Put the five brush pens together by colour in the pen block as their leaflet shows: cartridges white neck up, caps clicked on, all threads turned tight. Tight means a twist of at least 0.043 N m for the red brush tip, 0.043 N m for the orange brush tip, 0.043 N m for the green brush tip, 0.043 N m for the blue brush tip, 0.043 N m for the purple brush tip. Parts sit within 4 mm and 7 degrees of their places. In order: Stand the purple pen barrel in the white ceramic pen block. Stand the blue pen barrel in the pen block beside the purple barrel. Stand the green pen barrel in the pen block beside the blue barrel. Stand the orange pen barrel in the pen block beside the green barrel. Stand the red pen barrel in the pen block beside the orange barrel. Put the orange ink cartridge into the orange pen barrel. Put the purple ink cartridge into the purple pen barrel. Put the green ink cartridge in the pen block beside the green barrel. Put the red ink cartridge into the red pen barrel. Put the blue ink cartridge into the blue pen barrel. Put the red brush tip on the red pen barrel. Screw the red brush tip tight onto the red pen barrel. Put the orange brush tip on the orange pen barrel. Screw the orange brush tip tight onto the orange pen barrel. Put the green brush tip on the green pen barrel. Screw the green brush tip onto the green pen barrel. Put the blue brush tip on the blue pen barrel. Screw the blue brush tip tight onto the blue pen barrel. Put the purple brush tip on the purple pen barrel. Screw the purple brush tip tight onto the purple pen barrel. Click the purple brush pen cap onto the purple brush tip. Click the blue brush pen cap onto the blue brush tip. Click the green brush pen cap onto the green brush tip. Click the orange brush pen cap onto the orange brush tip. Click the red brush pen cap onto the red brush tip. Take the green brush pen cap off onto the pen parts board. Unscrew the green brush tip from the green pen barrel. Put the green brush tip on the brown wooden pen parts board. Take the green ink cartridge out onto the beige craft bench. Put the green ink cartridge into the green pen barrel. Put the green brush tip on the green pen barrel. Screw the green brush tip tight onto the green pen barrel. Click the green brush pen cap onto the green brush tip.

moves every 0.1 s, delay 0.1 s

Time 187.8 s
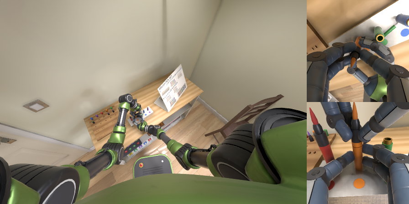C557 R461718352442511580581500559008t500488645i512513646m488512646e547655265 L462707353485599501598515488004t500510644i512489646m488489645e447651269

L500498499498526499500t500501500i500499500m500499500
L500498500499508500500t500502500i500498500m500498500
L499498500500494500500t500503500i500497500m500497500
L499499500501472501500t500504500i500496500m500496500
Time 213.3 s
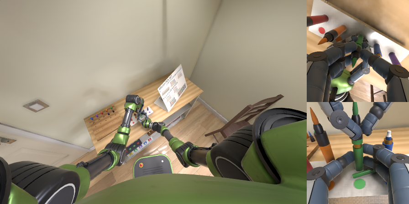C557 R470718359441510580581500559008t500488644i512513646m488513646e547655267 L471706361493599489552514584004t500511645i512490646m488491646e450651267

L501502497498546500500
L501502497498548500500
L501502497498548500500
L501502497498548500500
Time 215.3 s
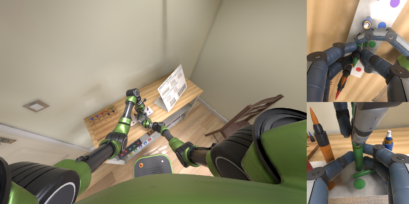C557 R470718359441510580581500559008t500488644i512513646m488513646e547655267 L471706359487599508578515440006t500513645i512490646m488490646e451646280

L500499501502453500500t500503500i500495500m500495500
L500500501502440499500t500505500i500494501m500493501
L500500500503435499500t500505500i500495501
L500499500503434499500t500503500m500496501
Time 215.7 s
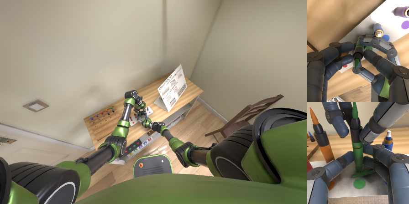C557 R470718359441510580581500559008t500488644i512513646m488513646e547655267 L470706360484599501598516493017t500518645i512484646m488485646e450648276

L500499500503434500500t500496500i500504500m500504500
Rt500520490i500480490m500478489 L500499500503434500500
L501499500503438500500t500495500i500505500m500505500
L501499501503455500500t500495500i500505500m500504500
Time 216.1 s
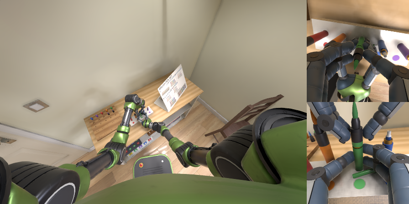C557 R470718359441510580581500559008t500488644i512513646m488513646e547655267 L470706360487599491571515569013t500516645i512486646m488486647e450651268

L501500501502475500500t500499500i500501500m500501500
L501500500501493500500t500496498i500503499m500504498
L501500499500506500500t500494497i500504498m500506497
L501500498499527500500t500496498i500502499m500505498
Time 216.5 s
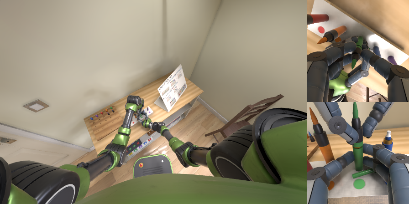C557 R470718359441510580581500559008t500488644i512513646m488513646e547655267 L471707361491599490548514587008t500513645i512489646m488487647e450652266

L502499497498548500500t500496499i500502499m500505498
L502499497498561500500
L502499497498566500500t500495498i500503499m500505498
L501499497498567500500t500494498i500504499m500506499
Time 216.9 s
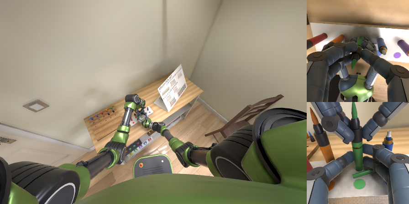C557 R470718359441510580581500559008t500488644i512512646m488513646e547655267 L471707360485599495588516545005t500512645i512491645m488489646e450651269

L501499496498567499500t500493497m500507498
L500499496497567499500t500492497i500505498
L499499496497563500500t500493497i500504498
L500499497498546500500t500498499i500501499m500502499
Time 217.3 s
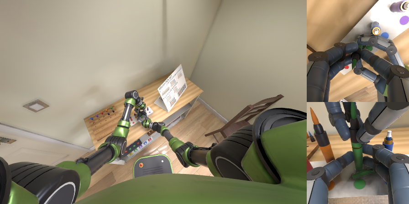C557 R470718359441510580581500559008t500488644i512512646m488513646e547655267 L471707359485599506592516464004t500512644i512492645m488489646e450648276

L500498498498525500500t500501500i500499500m500499500
L500498499499508500500t500502500i500497500m500497500
L499498500500494500500t500504500i500496500m500496500
L499499501501473500500t500504500i500496500m500495500
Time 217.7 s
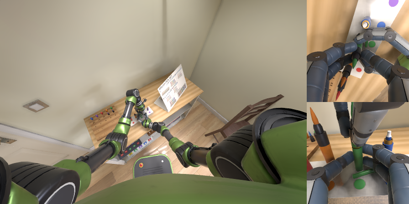C557 R470718359441510580581500559008t500488644i512512645m488513646e547655267 L471707359488599508577515437008t500514644i512490645m488487646e451646280

L500499501502452500500t500505501i500493501m500495500
L501499501502438500500t500504501
L500499500503434500500
L500499500503433499500
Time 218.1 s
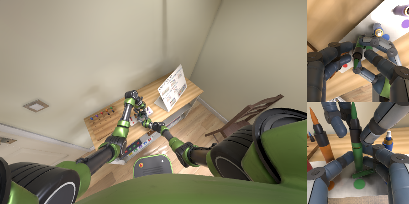C557 R470718359441510580581500559008t500488644i512512645m488513646e547655267 L471707360484599502597516481018t500519645i512484646m488483646e450648276

L500499500503433499500t500496500i500503500m500504500
L500499500503433500500t500495500m500505500
L500499500503437500500t500495500i500504500
L501499501503455500500t500495500i500504500m500505500
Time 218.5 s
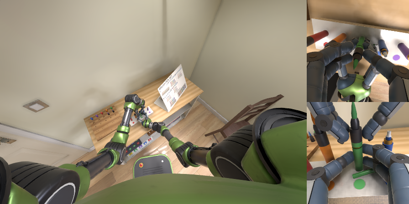C557 R470718359441510580581500559008t500488644i512512645m488513646e547655267 L470706360487599491571515568014t500516645i512485646m488485647e450651268

L502500501503475500500t500496500i500504500m500504500
L502500501502492500500t500498499i500501500m500501499
L501500499500505500500t500496498i500502499m500504498
L501499498499527501500m500505498
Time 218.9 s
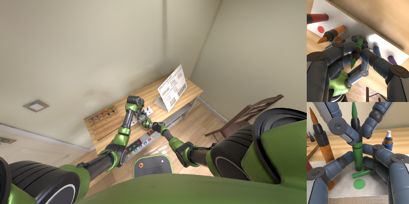C557 R470718359441510580581500559008t500488644i512512645m488513646e547655267 L471707361491599490548513587008t500513645i512488646m488487647e450652266

L501499497498548501500t500496498i500503499m500506498
L502499497498562500500
L502499497498566499500t500495498i500503499m500505498
L501499497498567499500t500493498i500504499m500506498
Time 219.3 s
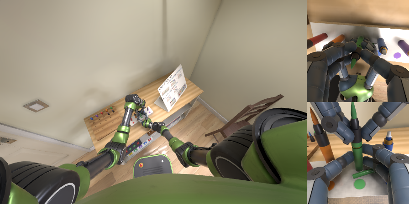C557 R470718359441510580581500559008t500488644i512512645m488513646e547655267 L471707360485599495588516546005t500512644i512490645m488489646e450651268

L501499497497567500500t500492497i500504498
L500499497497567500500t500491496i500505498m500508497
L499499497497564500500t500493497i500504498m500506497
L499498497497547500500t500498499i500501500m500502499
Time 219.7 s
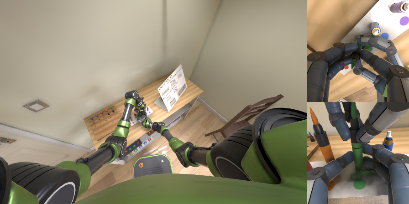C557 R470718359441510580581500559008t500488644i512512645m488513646e547655267 L471707360485599506592516465004t500511644i512491645m488489646e450648276

L499498498498526500500t500501500i500499500m500499500
L499498499499508500500t500502500i500497500m500497500
L499498500500494500500t500503500i500496500m500496500
L499499500501473500500t500504500i500495500m500495500
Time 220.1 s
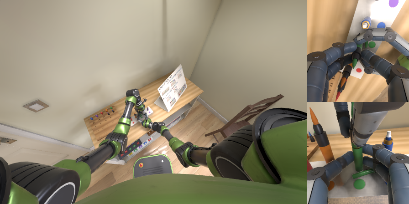C557 R470718359441510580581500559008t500488644i512512645m488513645e547655267 L471707359488599509577515438008t500514645i512489645m488487646e451646280

L499499500501452500500t500505500i500494501m500495500
L500499500502439500500t500505500
L500499500502434500500t500503501i500497501m500498501
L501499500503433500500i500498501
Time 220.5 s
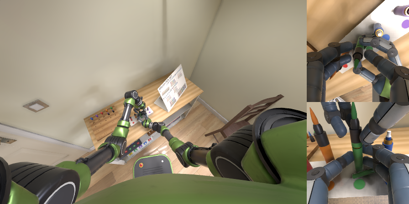C557 R470718359441510580581500559008t500488644i512512645m488513645e547655267 L470706360484599501598516491020t500520645i512483646m488482646e450648276

L501499500503433499500t500497501i500503501m500503501
L500500500503434499500t500495500i500504500m500505500
L500499500503437500500t500494500i500505500m500506500
L501499501503454500500t500494500i500505500m500506500
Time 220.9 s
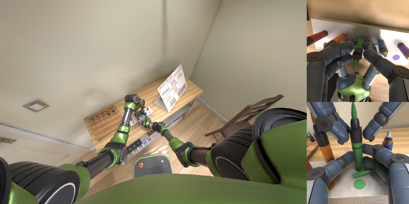C557 R470718359441510580581500559008t500488644i512512645m488513645e547655267 L470707360487599492578515560016t500518646i512484647m488484647e450651268

L502499501503474500500t500498499i500501499m500502499
L501500500502490500500t500495498i500504499m500504498
Lt500494497i500505498m500506497
L500499499500499500500t500496498i500503499m500505498
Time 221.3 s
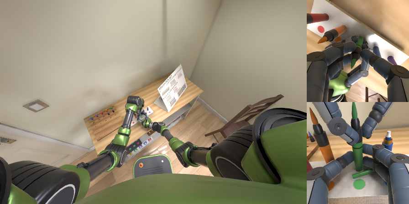C557 R470718359441510580581500559008t500488644i512512645m488513645e547655267 L471707361491599490546513588007t500512645i512489646m488487647e450652266

Li500502499m500505498
Lt500495498i500503499m500506498
L501499500500501500500t500493498i500504499m500508498
L501499499500503500500
L500499499500509500500
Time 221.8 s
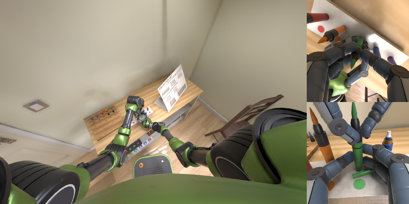C557 R470718359441510580581500559008t500488644i512512645m488513645e547655267 L471707361491599490546513588005t500511644i512490646m488488646e451652266

L500499498499528501500i500505498m500509497
L501499497498548501500
L502499497498561500500t500493497i500506498
L502499497498566499500t500491497
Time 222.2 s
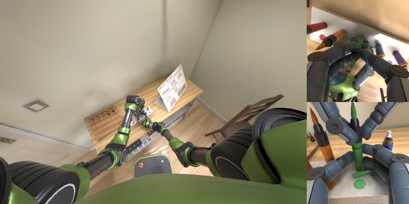C557 R470718359441510580581500559008t500488644i512512645m488513645e547655267 L471707360487599492570515570004t500511645i512491646m488489647e450651267

L501499497497567499500t500490496i500506497m500509496
L501499497497568500500
L500499496497567500500t500491496i500505498
L499499496497564500500t500493498i500504499m500506498
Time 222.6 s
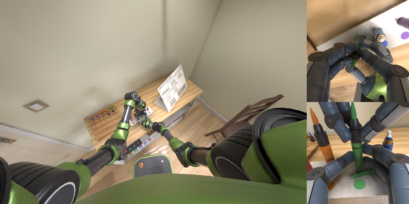C557 R470718359441510580581500559008t500488644i512512645m488513645e547655267 L471707360484599502599516495003t500511645i512492645m488489646e450649274

L499499497497547500500t500498499i500501500m500502499
L499499498498526500500t500501500i500499500m500499500
L499499499499508500500t500502500i500498500m500498500
L499499500500495500500t500503500i500496500m500496500
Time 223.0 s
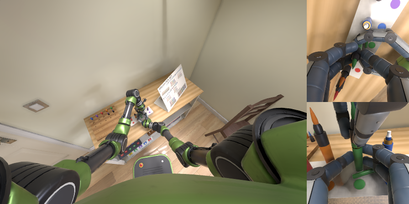C557 R470718359441510580581500559008t500488644i512512645m488513645e547655267 L471707359487599508577515439005t500512645i512491646m488489647e451646280

L499499500501473500500t500503500i500495500m500495500
L499499500501452500500t500506500i500493501m500494500
Rt500520491 L500499500502438500500t500506500i500494501
L501499500502434500500
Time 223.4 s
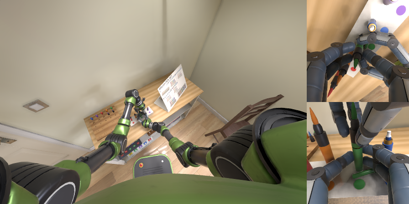C557 R470718359441510580581500559008t500488644i512512645m488513645e547655267 L471707360485599505591516462015t500517645i512486646m488484647e451647278

L501499500503434499500t500501500
L500499500504434499500t500496500i500504500m500505500
L500500500504434500500t500495500
L500499500503437500500t500495500i500505500m500505500
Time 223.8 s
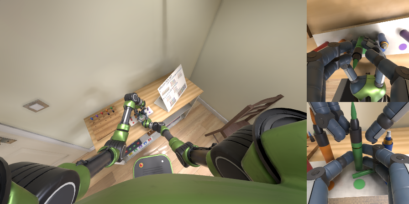C557 R470718359441510580581500559008t500487645i512512645m488512645e547655267 L470707360485599495589516542020t500520645i512483647m488482647e450650270

L501499501503454500500t500495500i500505500m500505500
L501499501502474500500t500495500m500504500
L501500500501492500500t500499499i500501499m500502499
L501500499500506500500t500497498i500502499m500504498
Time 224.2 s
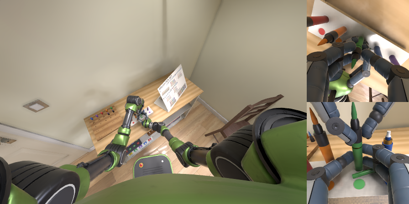C557 R470718359441510580581500559008t500487645i512512645m488512645e547655267 L470707360490599490550514585009t500514645i512488647m488487647e450652266

L501500498499527500500t500495497i500503498m500506497
L502499497498548500500
L502499497498561500500i500504499m500506498
L502499497498566500500t500494498i500504499
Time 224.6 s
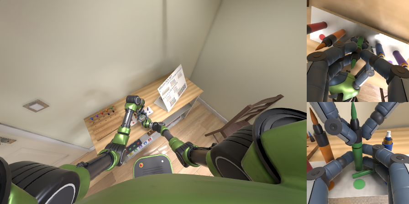C557 R470718359441510580581500559008t500487645i512512645m488512645e547655267 L471707360487599491570515570005t500512644i512490645m488489646e450651267

L501499497498567500500t500493498i500505498m500506498
L501498497498567499500t500492497i500506498m500507498
L500498497497567499500t500491496i500507497m500508497
L499499497497563500500t500493497i500505498m500506497
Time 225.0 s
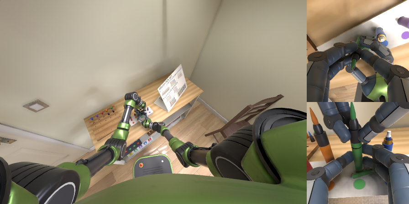C557 R470718359441510580581500559008t500487645i512511645m488512645e547655267 L471707360484599502599516495004t500511644i512491645m488489646e450649274

L500499498498546500500t500498499i500501499m500502499
L500498498499526500500t500501500i500499500m500499500
L499498499499508500500t500502500i500497500m500497500
L499498500500494500500t500503500i500496500m500496500
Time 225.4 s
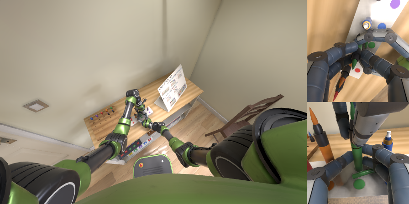C557 R470718359441510580581500559008t500487645i512511645m488512645e547655267 L471707359488599509577515438005t500512644i512491645m488489646e451646279

L499498501501472501500t500504500i500495500m500495500
L500499501502452500500t500506501i500493501m500495501
L500499501502439500500t500506501m500496500
L500500500502434499500t500503501i500496501m500498500
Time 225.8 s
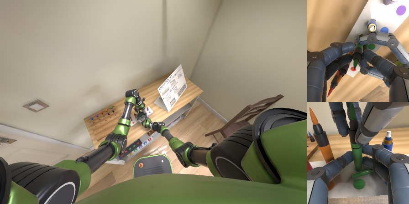C557 R470718359441510580581500559008t500487645i512511645m488512645e547655267 L471707360485599505591516462015t500517644i512486646m488484646e451647277

L500499500503433499500m500499500
L500499500503433500500t500497500i500503500m500504500
L500499500503434500500t500495500i500504500
L500499500503437500500t500495500i500505500m500505500
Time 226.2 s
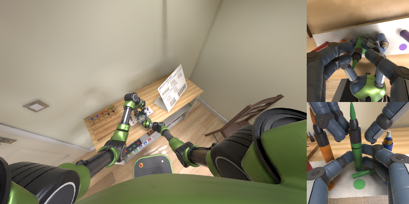C557 R470718359441510580581500559008t500487645i512511645m488512645e547655267 L470707360485599494589516543020t500520645i512483646m488482646e450650270

Rt500522490i500482491 L501500501503454500500t500495500i500504500m500505500
L501500501503474500500t500495500i500504500m500505500
L502500500502493500500t500499499i500501499m500501499
L501499499500506500500t500496498i500503499m500504498
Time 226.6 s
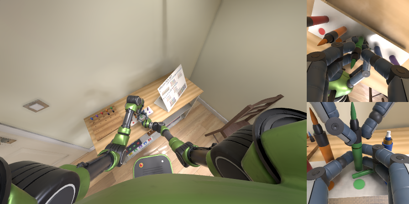C557 R470718359442510581581500559008t500487645i512511645m488512645e547655267 L470707361491599490548514587009t500513645i512488646m488486647e450652266

L501499498499527500500t500494497i500504498m500506497
L501499498498548500500t500497498i500502499m500504498
L502499497498561500500t500497499i500503499m500505499
L502499497498566500500t500496499i500503499m500505499
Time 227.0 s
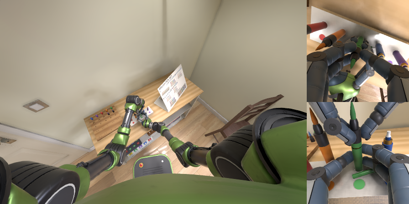C557 R470718359441510580581500559008t500487645i512511645m488512645e547655267 L471707360488599492570515570005t500511644i512490645m488488646e450651267

L501499497498567500500t500494498i500504499m500506498
L501499497497567500500t500493497i500505498
L500499497497567500500t500492496i500505498m500507497
L499499497497564500500t500493498i500504499m500506498
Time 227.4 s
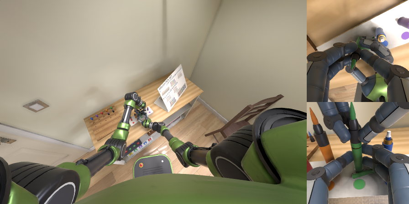C557 R470718359441510581581500559008t500487645i512511645m488512645e547655267 L471707360484599502599516495004t500511644i512491645m488489646e450649274

L499498497497547499500t500498500i500501500m500502500
L500498498498526500500t500501500i500499500m500499500
L499498499499508500500t500502500i500497500m500497500
L499498500500495500500t500503500i500496500m500496500
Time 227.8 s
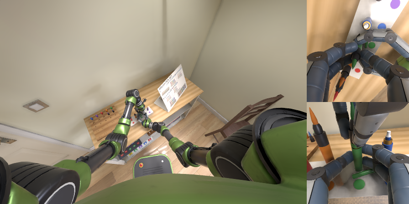C557 R470718359441510580581500559008t500487645i512511645m488512645e547655267 L471707359487599508579515440005t500512645i512491645m488489646e451646279

L499499501500473500500t500504500i500495500m500495500
L499499500501452500500
L500499500502438500500t500502499m500498500
L500499499503434500500
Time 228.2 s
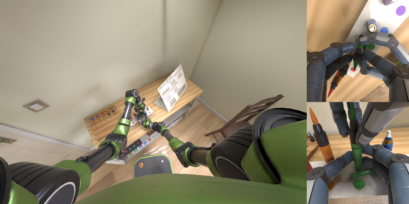C557 R470718359441510580581500559008t500487645i512511645m488512645e547655267 L471707360486599506587515453014t500516645i512487645m488484646e451647278

L501499500503433500500t500501500i500498500m500499500
L500499500503433499500t500499501i500501501m500504500
L500500500503434499500i500502501m500505500
L500500500503437500500t500498501
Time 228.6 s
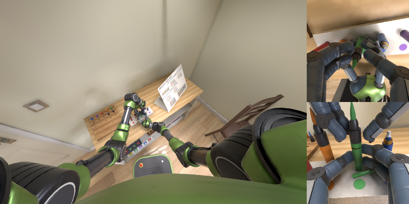C557 R470718359441510580581500559008t500487645i512511645m488512645e547655267 L470707360484599496593516533017t500518644i512485645m488483646e450650270

L501499501503454500500t500497501i500504501m500505500
L501499501503474500500t500496500i500504500
L501499500502490500500t500495500i500503500m500501500
Lt500498499i500501499m500504498
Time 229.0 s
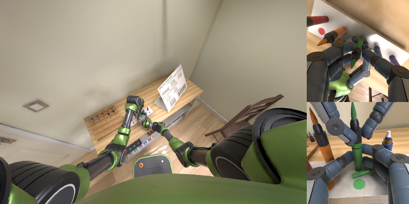C557 R470718359442510581581500559008t500487645i512511645m488512645e547655267 L470707361491599490548513587010t500514645i512488647m488487647e450652266

Rt500523489i500483492m500480490 Lt500495497i500504498m500507497
L501499499500500500500t500496497i500503498
Lt500495498i500504498m500508497
Lt500494498i500505498m500509497
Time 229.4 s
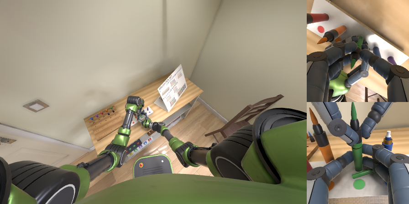C557 R470718359441510581581500559008t500487645i512511645m488512645e547655267 L471707361491599490546513588005t500512644i512490646m488487647e450652266

L500499500500503500500
L501499499500509500500
L501499498499528500500i500504499
L501499497498548501500
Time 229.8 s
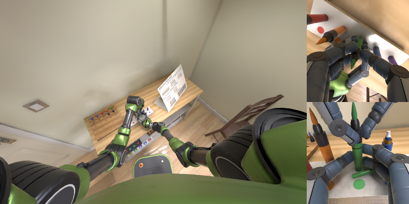C557 R470718359442510581581500559008t500487645i512512645m488512645e547655267 L471707361491599490549513586004t500511644i512491645m488488647e450652266

L502499497498561500500
L502499497498566500500t500493497i500505498
L501499497497567500500t500492497i500506498m500508497
L501499497497567500500t500491496m500509496
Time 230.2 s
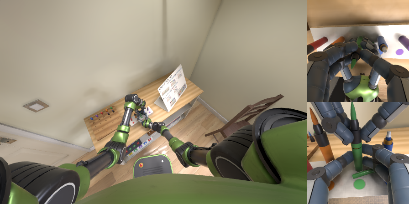C557 R470718359441510580581500559008t500487645i512511645m488512645e547655267 L471707360485599495588515546004t500511644i512491646m488489647e450650270

L500499497497567500500t500490496i500507497m500510496
L499499497497563500500t500493497i500505498m500507497
L499499497498546500500t500498499i500501499m500502499
L499498498498526500500t500501500i500499500m500499500
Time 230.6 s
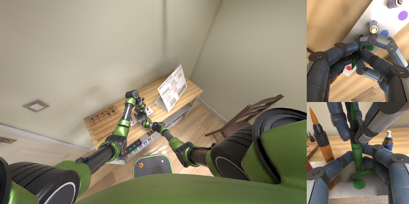C557 R470718359441510580581500559008t500487645i512511645m488512645e547655267 L471707359486599507588516455003t500511644i512492645m488489646e451647278

L499498499499508500500t500502500i500497500m500497500
L499498500500494500500t500503500i500496500m500496500
L499499501501472500500t500504500i500495500m500496500
L499499501502452500500t500506500i500493501m500495500
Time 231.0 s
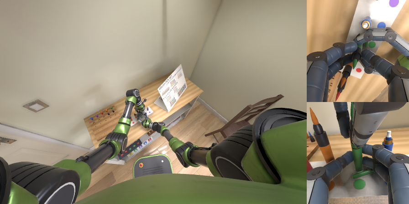C557 R470718359441510580581500559008t500487645i512511645m488512645e547655267 L471707359487599508578515439009t500514645i512490645m488487647e451646280

L500499501502439500500t500506501i500494501m500496500
L500500500502434500500t500503501
L501499500503433499500t500500501i500497501
L501499500503433499500t500496500i500503500m500504500
